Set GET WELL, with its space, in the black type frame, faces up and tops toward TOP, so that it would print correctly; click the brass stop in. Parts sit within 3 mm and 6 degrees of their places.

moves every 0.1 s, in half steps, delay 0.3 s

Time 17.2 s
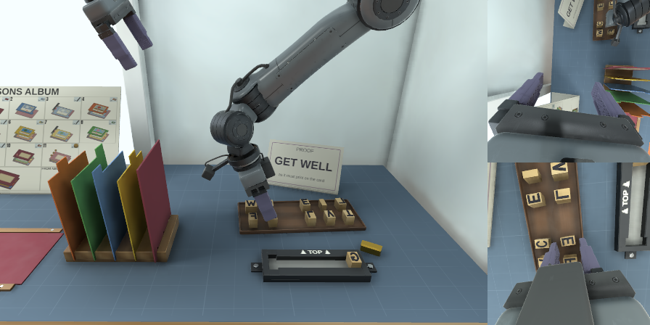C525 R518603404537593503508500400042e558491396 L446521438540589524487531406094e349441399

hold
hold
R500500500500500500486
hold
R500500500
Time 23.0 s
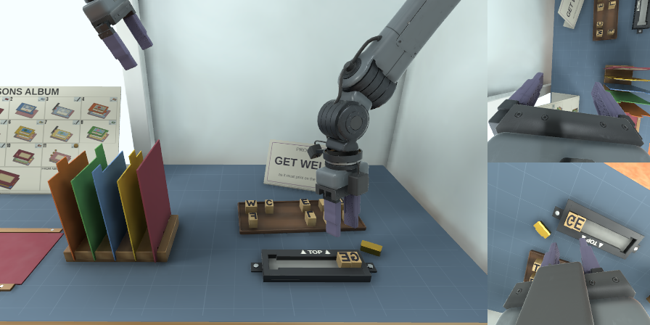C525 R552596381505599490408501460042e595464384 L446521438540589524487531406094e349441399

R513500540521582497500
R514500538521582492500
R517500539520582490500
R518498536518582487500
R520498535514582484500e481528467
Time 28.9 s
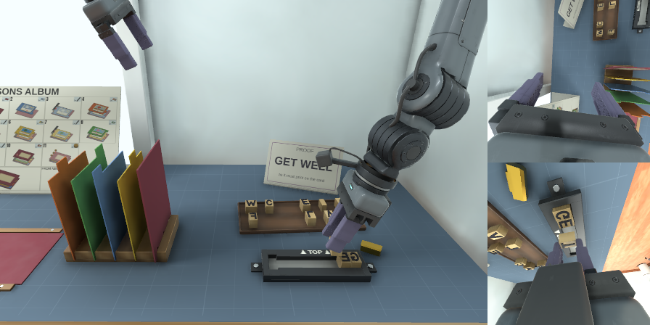C525 R543597369463593503494501400029e593464390 L446521438540589524487531406094e349441399

hold
hold
R496510502498502501500
R496522502
R496522502
R503518501
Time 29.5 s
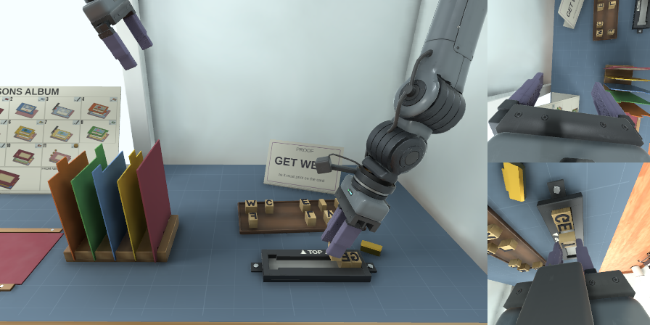C525 R543599369463593501497500400029e593466390 L446521438540589524487531406094e349441399

R504516500
R504514500
hold
R500502500
R500502500
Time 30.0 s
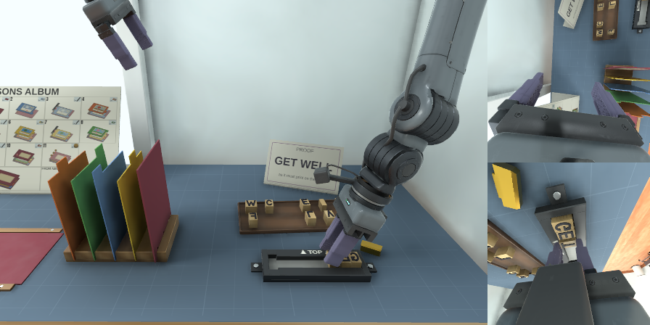C525 R543604369463593501497500400029e590469389 L446521438540589524487531406094e349441399

hold
R500500500500500500513
hold
hold
hold
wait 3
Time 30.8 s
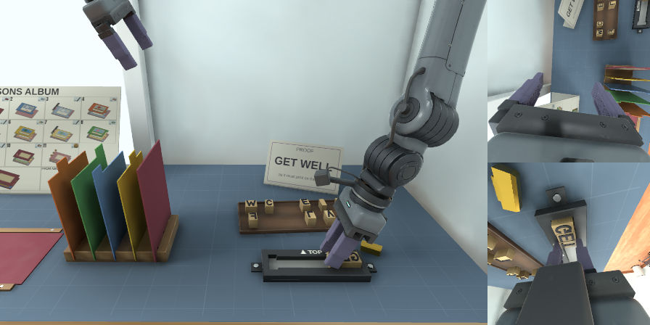C525 R543605369463593501497500400029e589470388 L446521438540589524487531406094e349441399

hold
R500482500
R501464506498500496500
R507462537499498480500
R507470568499498462500
R506482589497496453500
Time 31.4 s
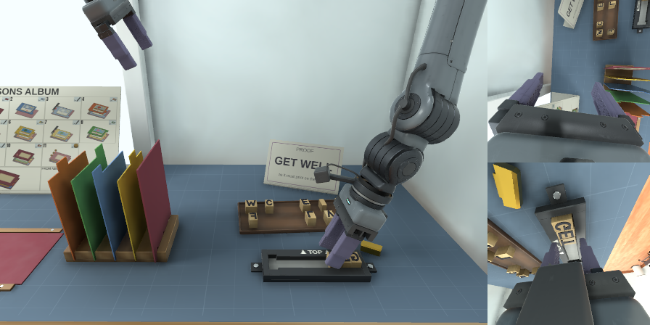C525 R543602369463593501497500400042e590469389 L446521438540589524487531406094e349441399

R509494598497496448500
R509500603499496445500
R509500603499496445500
R511500604499496445500
R512500601500496446500
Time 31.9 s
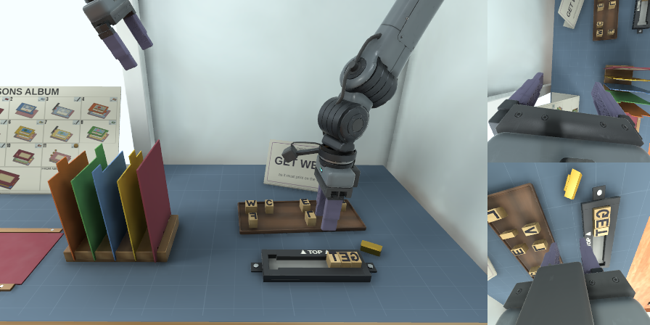C525 R545597390501600499499499400042e591463399 L446521438540589524487531406094e349441399

R510502584501496453500
R510506566501498462500
R510510542501500475500
R509510522499500485500
R508506507
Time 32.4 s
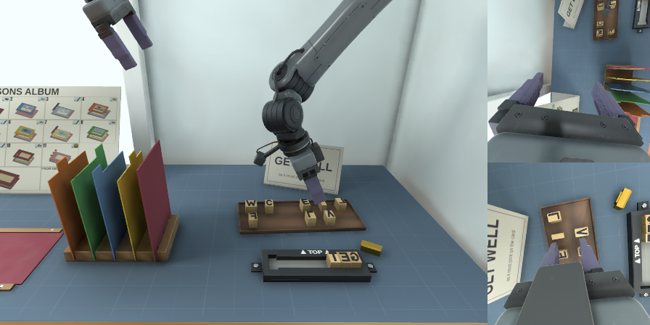C525 R548597415546589501503500400042e572477409 L446521438540589524487531406094e349441399

hold
hold
R500502500
hold
hold
hold
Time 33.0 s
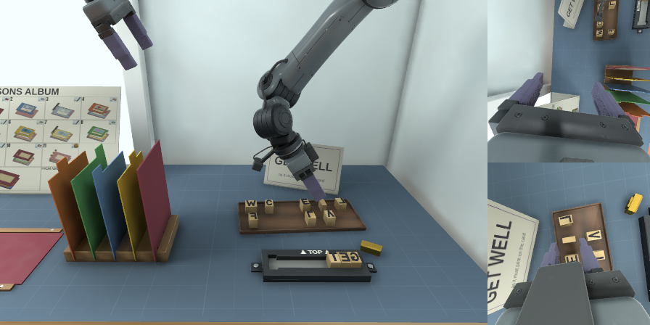C525 R549599420554584501503499400042e563482411 L446521438540589524487531406094e349441399

R504510500
R512520501
R516524501502498499500
R514524502502498499493
R511518499
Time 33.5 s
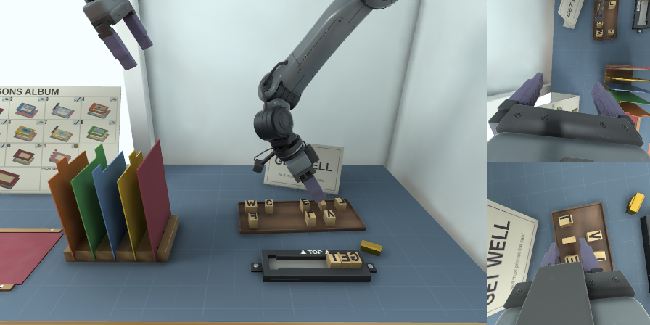C525 R550601420554584501503499400042e562482411 L446521438540589524487531406094e349441399

R507512501
R504506500
hold
hold
R500500500500500500486
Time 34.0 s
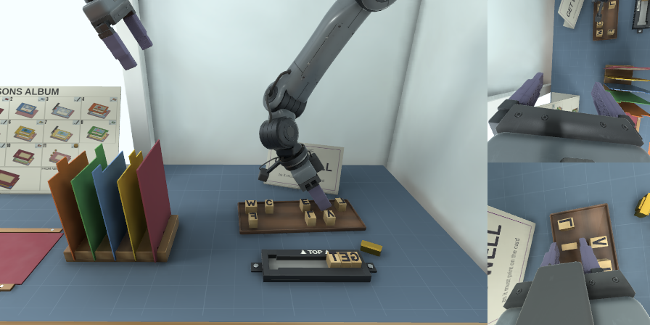C525 R554606420555584502504500400040e560483411 L446521438540589524487531406094e349441399

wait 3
R500500500500500500492
hold
hold
R500480500
R499458494
R495444471500502500500
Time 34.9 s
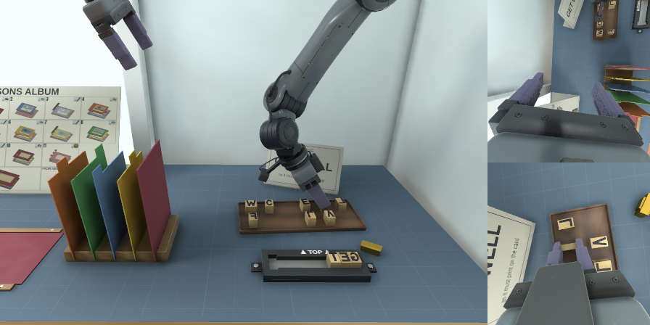C525 R553606420555584502504500400028e560483411 L446521438540589524487531406094e349441399

R486444440
R478464415500504500500
R475486401
R472498393499504498500
R472500393500504500500
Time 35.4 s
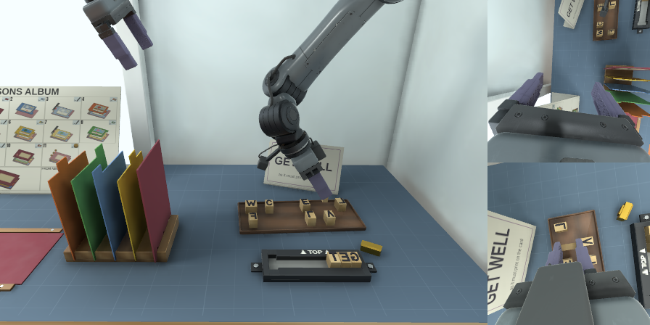C525 R552594413554584502503500400028e568480409 L446521438540589524487531406094e349441399

R473502395500504500500
R474504399498504501500
R477512413498504501500
R483518430500504500500
R489520456
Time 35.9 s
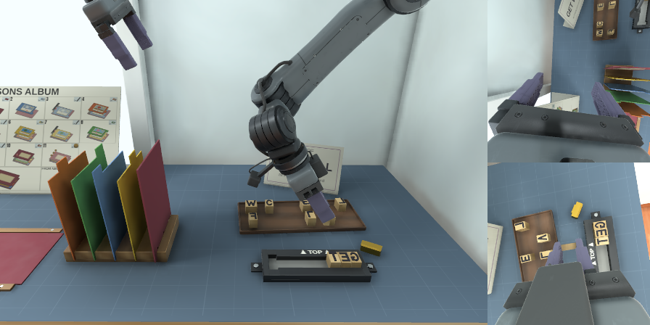C525 R545593385554584500499500400028e567486397 L446521438540589524487531406094e349441399

R494520479
R498512496
R500504500
hold
hold
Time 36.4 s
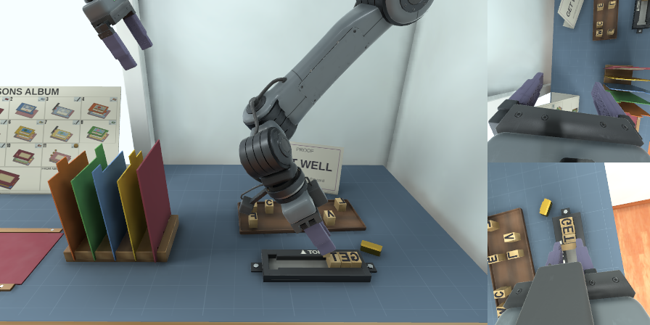C525 R541597369554584498497500400028e562490392 L446521438540589524487531406094e349441399

hold
R502512499
R504524498501500502500
R503524501
R503520501
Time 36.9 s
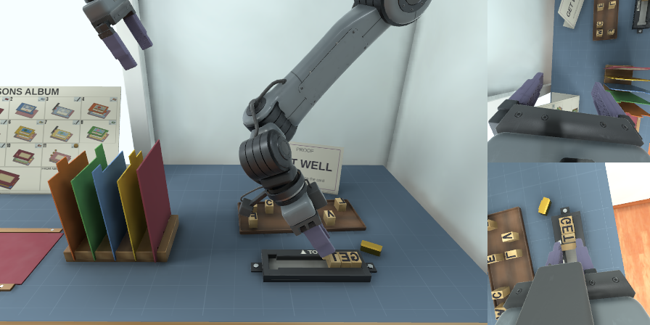C525 R541598369554584498497500400028e562490392 L446521438540589524487531406094e349441399

R502516499
R502514499
hold
R503502501
hold
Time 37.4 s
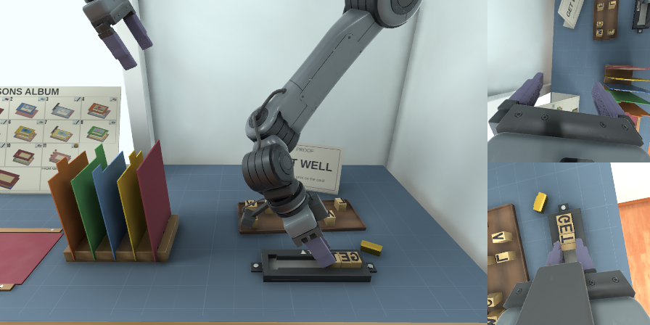C525 R541604369553585499497500400028e559491394 L446521438540589524487531406094e349441399

hold
R500500500500500500513
hold
hold
hold
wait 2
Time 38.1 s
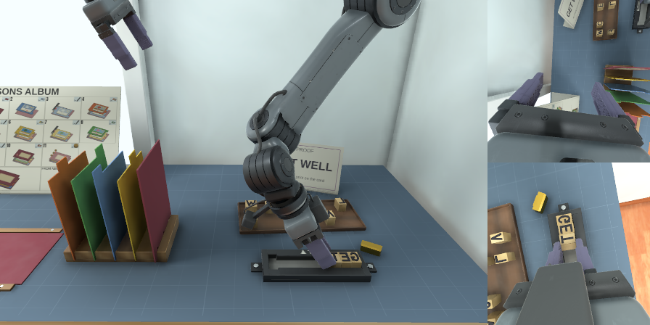C525 R542605369553585499497500400028e559491394 L446521438540589524487531406094e349441399

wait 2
R500480500
R496462506500500504500
R480460537501500520500e551466531
R459468571500500536500e558444563
R449482590501498547500e552432579
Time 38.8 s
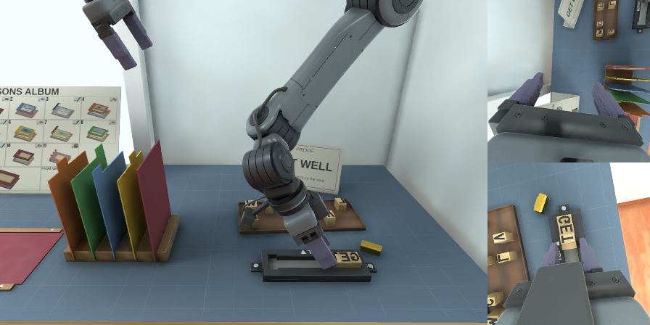C525 R541602369553585499497500400041e560491394 L446521438540589524487531406094e349441399

R441494594502498553500e544432572
R438500595501498555500e539440552
R438500600501498555500
R436500601502498555500
R439500597502498553500
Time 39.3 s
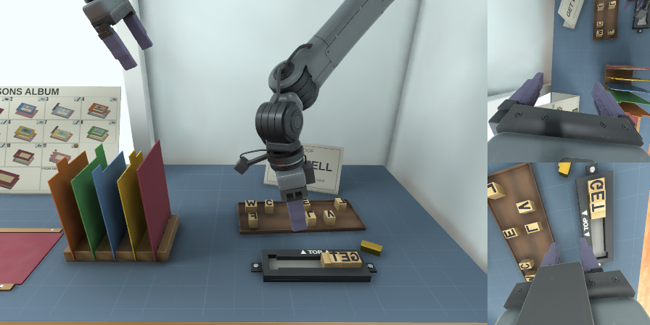C525 R529596389517598499498500400041e573477409 L446521438540589524487531406094e349441399

R446502585501498547500
R456506569501500538500
R468512543502500526500
R478512524503500514500
R489508510501500506500
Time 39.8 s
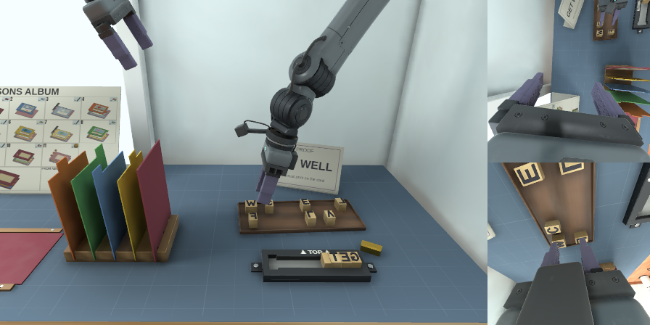C525 R513596414472596499500499400041e578468415 L446521438540589524487531406094e349441399

hold
hold
hold
hold
R496512502
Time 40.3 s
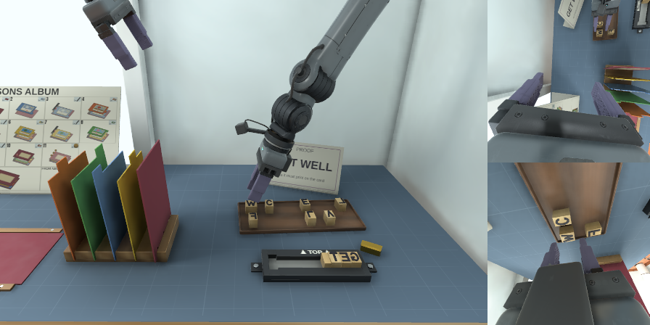C525 R509599418463593500500500400041e576470416 L446521438540589524487531406094e349441399

R494522501
R489526501
R492526502500500500493
R492520502
R496514500
hold
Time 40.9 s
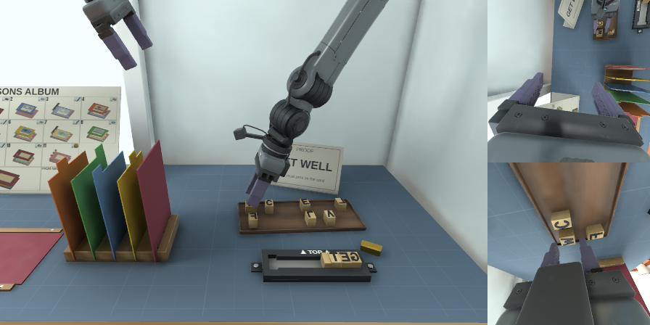C525 R508602418462593500500500400041e573473415 L446521438540589524487531406094e349441399

R500502500
R500500500500500500486
hold
hold
hold
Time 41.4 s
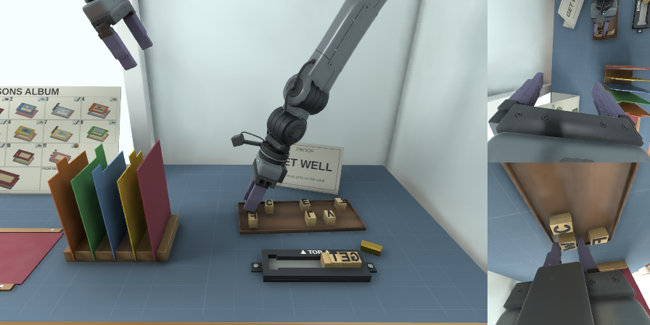C525 R507606418462593500500500400034e570475415 L446521438540589524487531406094e349441399

R500500500500500500491
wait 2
R500482500
R503462496
R513448480
R522444458500502500500
R534460434
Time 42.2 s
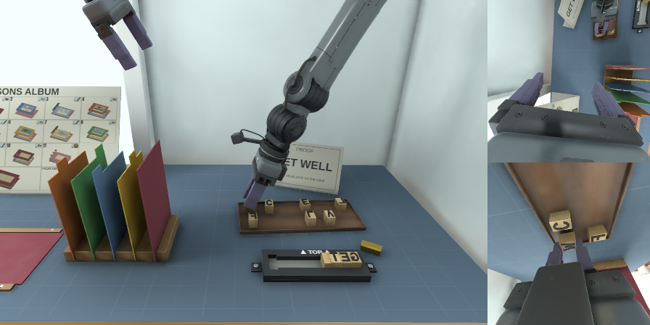C525 R507603418462593500500500400029e571474415 L446521438540589524487531406094e349441399

R542482419
R546496413
R548500412500502500500
R546502413
R546502413
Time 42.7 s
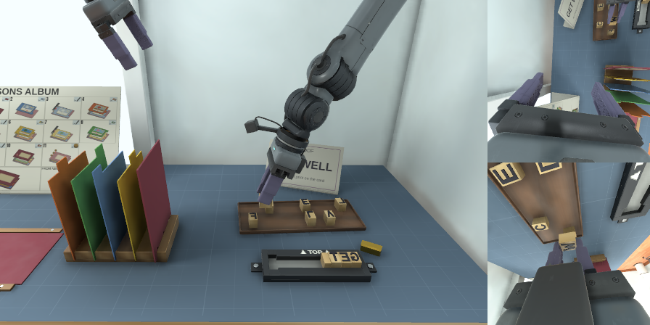C525 R515593403463593500499500400029e583466411 L446521438540589524487531406094e349441399

R545504415
R544506418500502500500
R537512430
R527518446
R516520470
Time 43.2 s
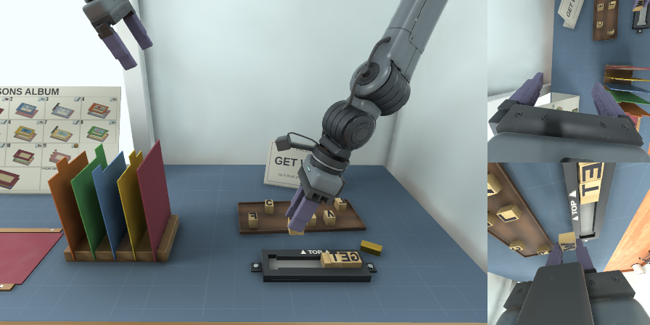C525 R528594379463593501498500400029e589465401 L446521438540589524487531406094e349441399

R509520487
R502512495
hold
hold
hold
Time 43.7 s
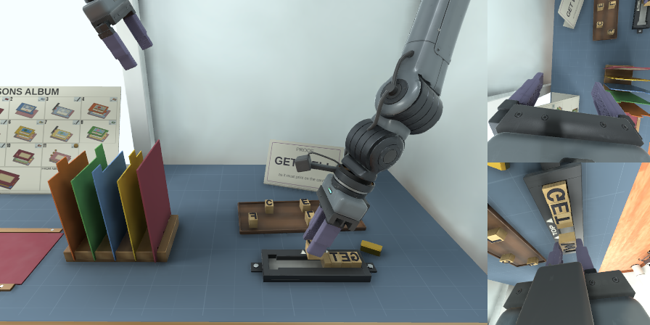C525 R534598369463593501497500400029e589469395 L446521438540589524487531406094e349441399

hold
R501512502
R502524504
R501524502
R503520501
R504516500
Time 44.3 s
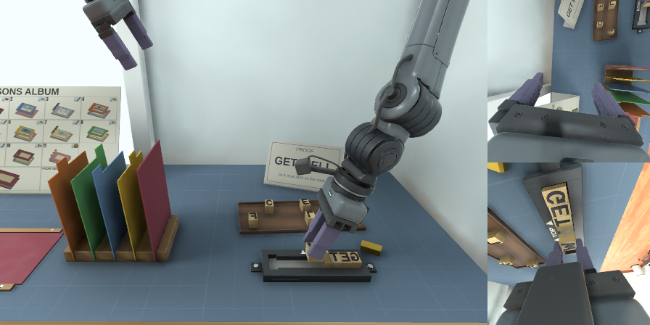C525 R534600369463593501497500400029e588470395 L446521438540589524487531406094e349441399

R504514500
R504510500
hold
R500500500
hold
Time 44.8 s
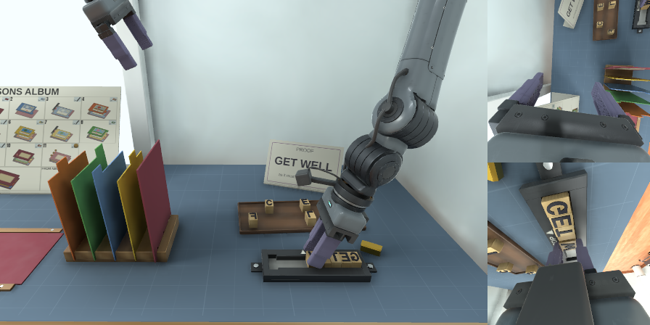C525 R535605369463593501497500400029e585473394 L446521438540589524487531406094e349441399

R500500500500500500513
hold
hold
hold
hold
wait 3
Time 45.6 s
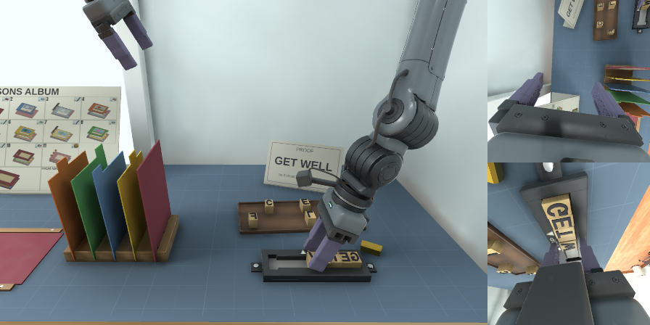C525 R535605369463593501497500400042e585473393 L446521438540589524487531406094e349441399

R500480500500502500500e507488510
R500462504500506500500
R503458523502532499500
R500464540500560500500
R501476547500574500500
R502490555500580500500
R504496554501582502500
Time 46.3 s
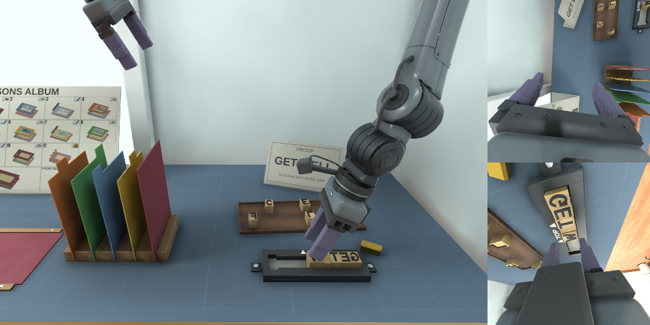C525 R535599371463593505486500401042e588469394 L446521438540589524487531406094e349441399

R504498554501582502500
R505500551500582500500
R507500550502582499500
R509500549502580499500
R508500547500580500500
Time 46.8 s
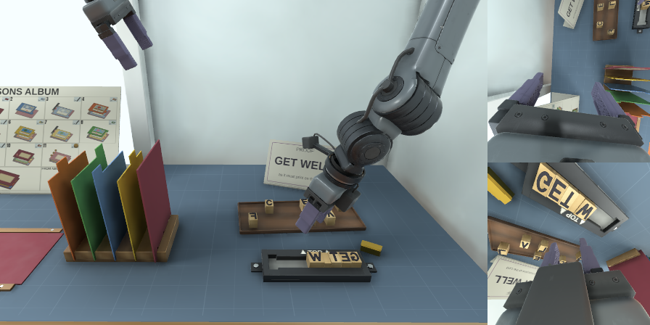C525 R536595387478593530417499444042e590470387 L446521438540589524487531406094e349441399

R508500547500582500500
R507500546500582500500
R507498546499582498500
R507498546499582498500
R506500544500580500500
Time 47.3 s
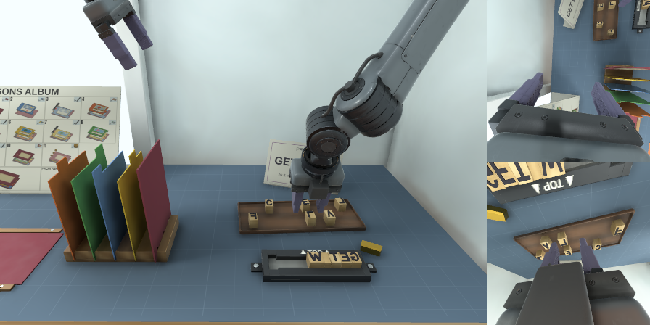C525 R538595399503593537401499511042e588473384 L446521438540589524487531406094e349441399

R504500540500580500500
R504500540500580500500
R504502540500578500500
R508506534500568500500
R507508528500554500500
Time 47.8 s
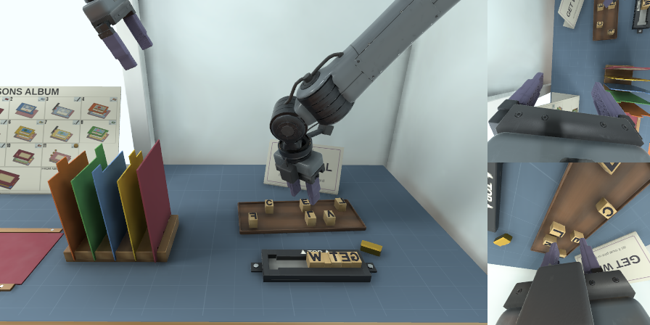C525 R540595411529593524437500578042e582479377 L446521438540589524487531406094e349441399

R507510519500536500500
R505512511500522500500
R504508504
hold
R501500502
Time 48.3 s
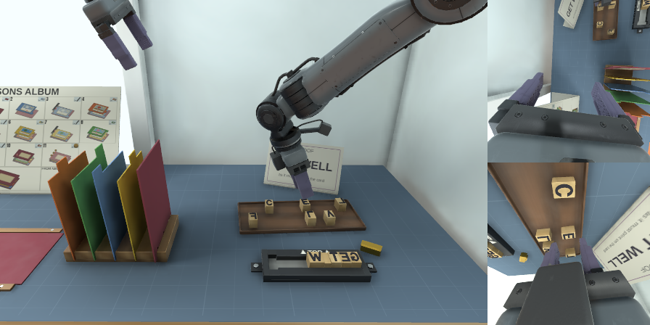C525 R541597419537593504489500599042e569489366 L446521438540589524487531406094e349441399

hold
hold
hold
R504512500
R508522498501500497500
R510526497
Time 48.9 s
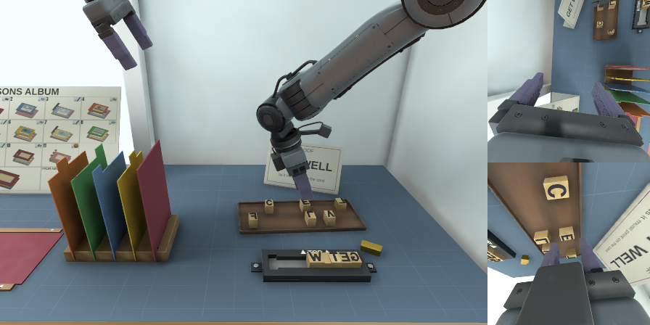C525 R542598420537593502493500600042e568490366 L446521438540589524487531406094e349441399

R511526499500500500493
R509522500
R504514500
hold
hold
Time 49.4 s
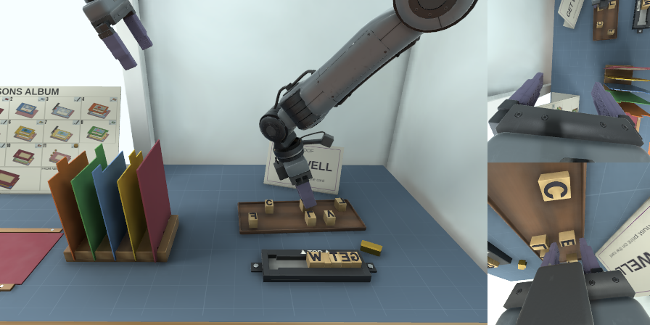C525 R544605420538593503493500600042e566491368 L446521438540589524487531406094e349441399

R500500500500500500486
hold
hold
hold
R500500500500500500491
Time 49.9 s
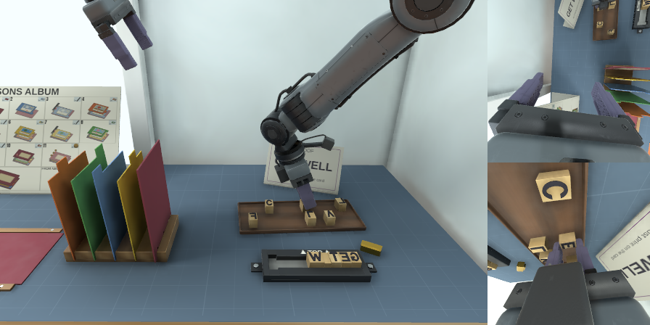C525 R544606420538593503493500600029e565491369 L446521438540589524487531406094e349441399

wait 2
R500480500
R499460498500496500500
R499448489500474500500
R493444477500450500500
R488460466500430500500
R485484461500420500500e561448566
R486498458500418500500e540460563
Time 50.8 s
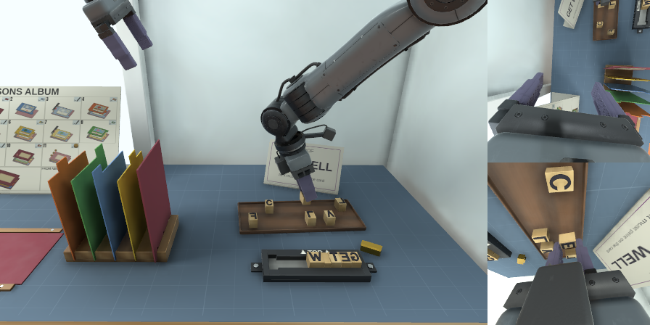C525 R544598419537593506485500599029e572488367 L446521438540589524487531406094e349441399

R484502454498418501500
R485500456500416500500
R485500456500416500500
R483502453500416500500
R481502452500416500500
